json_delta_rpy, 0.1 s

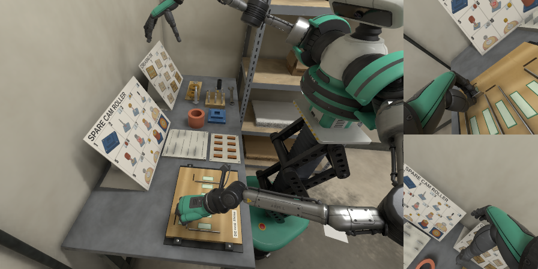R 655 -159 432, -3 1 -100, 100 0 -3, 96, tips 15 -12 123, 21 106 124, 4 106 125, -13 107 122, -28 104 102. L 536 353 38, 11 1 -99, -99 9 -11, 0, tips 15 -40 124, 24 -54 125, 7 -54 125, -10 -43 56, -22 -42 51. Base. Camera 506 624 657, -1 -73 -68, -100 -1 3

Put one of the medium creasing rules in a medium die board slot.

{"left": {"position": {"x": 0.0, "y": 0.0, "z": 0.4}, "grip": 0.01, "thumb": {"thumb_x": 0.0, "thumb_y": 1.1, "thumb_z": 0.2}, "index": {"index_x": 0.2, "index_y": -0.9, "index_z": 0.0}, "middle": {"middle_x": 0.3, "middle_y": -0.9, "middle_z": 0.1}}}
